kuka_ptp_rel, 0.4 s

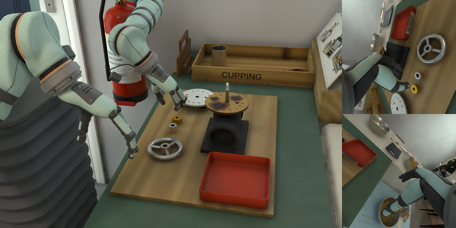R joints 31 32 -20 131 77 -139 97, 428 -178 236, 0 0 -100, 100 0 0, 81, tips 13 -10 103, 18 89 104, 3 90 105. L joints 45 55 -72 128 54 -110 102, 379 202 100, -2 35 -94, -98 17 8, 31, tips 13 -17 105, 18 -61 105, 3 -61 106. Torso joints 311. Base. Camera 742 -618 599, -35 79 -51, 92 38 -5

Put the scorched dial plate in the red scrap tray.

R: PTP_REL {A1 -0.10, A2 -0.04, A3 -0.02, A4 -0.03, A5 -0.21, A6 0.17, A7 -0.17}
L: PTP_REL {A1 8.22, A2 -6.15, A3 -6.34, A4 -1.59, A5 10.60, A6 -15.08, A7 -14.53}
